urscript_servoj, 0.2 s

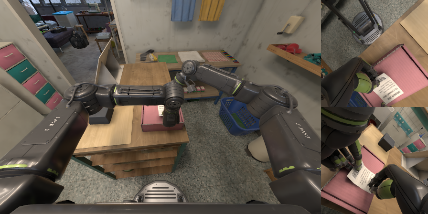R joints 82 26 -82 77 102 -69 -48, 530 -49 125, 7 -10 -99, -5 99 -11, 0, tips 15 41 124, 24 50 125, 6 50 125, -10 41 60, -21 40 55. L joints 84 8 -90 99 73 -90 -87, 450 -28 105, 74 4 -68, 68 3 74, 0, tips 16 -39 124, 24 -51 125, 6 -49 125, -10 -43 56, -22 -41 51. Torso joints 446. Base. Head 0 48. Camera 103 0 563, 67 0 -75, 0 -100 0
servoj([1.4398, 0.4609, -1.4286, 1.3436, 1.7810, -1.2024, -0.8344]) # right
rq_move(255) # right
set_thumb([0.015, 0.041, 0.124]) # right
set_index([0.024, 0.050, 0.125]) # right
set_middle([0.006, 0.050, 0.125]) # right
set_ring([-0.010, 0.041, 0.060]) # right
set_little([-0.021, 0.040, 0.055]) # right
servoj([1.4584, 0.1476, -1.5756, 1.7194, 1.2715, -1.5778, -1.5254]) # left
rq_move(255) # left
set_thumb([0.016, -0.039, 0.124]) # left
set_index([0.024, -0.051, 0.125]) # left
set_middle([0.006, -0.049, 0.125]) # left
set_ring([-0.010, -0.043, 0.056]) # left
set_little([-0.022, -0.041, 0.051]) # left
set_torso([0.446])
set_base([0.000, 0.000, 0.0000])
set_head([0.0000, 0.8384])

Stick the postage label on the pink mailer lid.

servoj([1.4214, 0.4384, -1.4589, 1.3682, 1.7506, -1.1367, -0.8019]) # right
set_thumb([0.015, 0.044, 0.123]) # right
set_index([0.023, 0.047, 0.125]) # right
set_middle([0.006, 0.048, 0.124]) # right
set_ring([-0.011, 0.042, 0.060]) # right
servoj([1.4783, 0.1461, -1.5958, 1.7183, 1.2883, -1.5589, -1.5198]) # left
set_thumb([0.018, -0.052, 0.120]) # left
set_index([0.022, -0.046, 0.123]) # left
set_middle([0.005, -0.043, 0.122]) # left
set_ring([-0.011, -0.043, 0.056]) # left
set_little([-0.021, -0.041, 0.051]) # left
